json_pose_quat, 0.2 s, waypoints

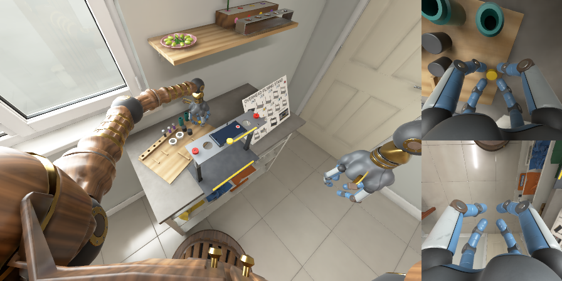R 426 -410 249, 0 0 -100, 100 2 0, 38, tips 0 -29 179, 28 0 179, 0 29 178, -28 0 179. L 846 248 31, 0 0 -100, 83 56 0, 39, tips 0 29 179, 29 0 179, 0 -30 179, -30 0 179. Base. Camera 111 14 806, 60 13 -79, 21 -98 0
{"right": {"position": [0.426, -0.410, 0.249], "rotation": [0.001, 0.700, 0.714, 0.000], "gripper": 0.038, "thumb": [0.000, -0.029, 0.179], "index": [0.028, 0.000, 0.179], "middle": [0.000, 0.029, 0.178], "ring": [-0.028, 0.000, 0.179]}, "left": {"position": [0.846, 0.248, 0.031], "rotation": [0.001, 0.467, 0.884, 0.001], "gripper": 0.039, "thumb": [0.000, 0.029, 0.179], "index": [0.029, 0.000, 0.179], "middle": [0.000, -0.030, 0.179], "ring": [-0.030, 0.000, 0.179]}, "base": [0.000, 0.000, 0.000]}

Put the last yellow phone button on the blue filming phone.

{"right": {"index": [0.029, 0.000, 0.178], "middle": [0.000, 0.028, 0.178], "ring": [-0.028, 0.000, 0.178]}, "left": {"position": [0.847, 0.248, 0.029], "gripper": 0.040, "ring": [-0.029, 0.000, 0.179]}}
